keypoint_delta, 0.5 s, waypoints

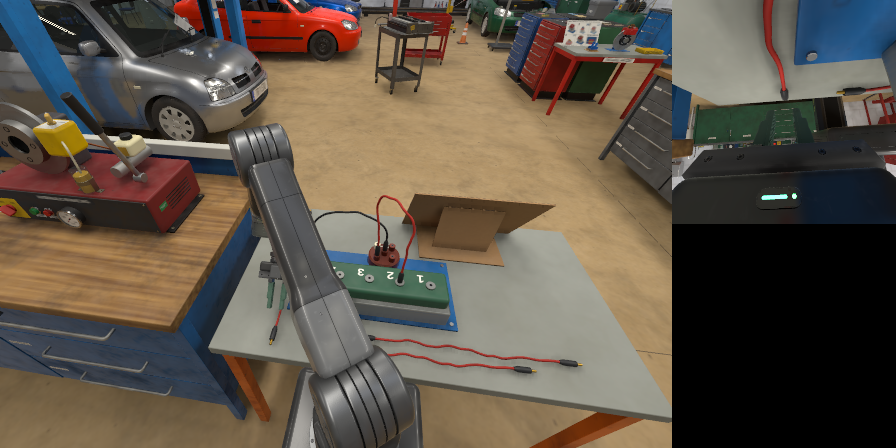R -175 741 475, -10 64 -76, 99 0 -13, 25. Base. Camera 802, 0 67 75, 100 0 0

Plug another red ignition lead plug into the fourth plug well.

R496528456501499500501499500 B500500500
